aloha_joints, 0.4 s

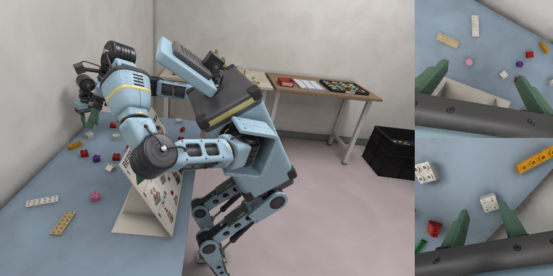R joints 122 29 -79 55 -96 98 -98, 673 -282 75, 0 1 -100, 83 56 0, 49. L joints 133 30 -54 96 80 -115 60, 553 165 324, 43 -7 -90, -2 -100 7, 110. Torso joints 312. Base. Camera 376 967 681, -21 -86 -47, -98 18 9
[2.323, 0.525, -0.948, 1.672, 1.402, -2.004, 1.052, 1.00, 2.135, 0.506, -1.387, 0.960, -1.678, 1.706, -1.717, 0.45, 0.312, 0.000, 0.000, 0.000]

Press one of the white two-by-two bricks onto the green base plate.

[2.323, 0.526, -0.948, 1.672, 1.402, -2.003, 1.051, 1.00, 2.101, 0.465, -1.401, 0.880, -1.700, 1.647, -1.879, 0.45, 0.312, 0.000, 0.000, 0.000]
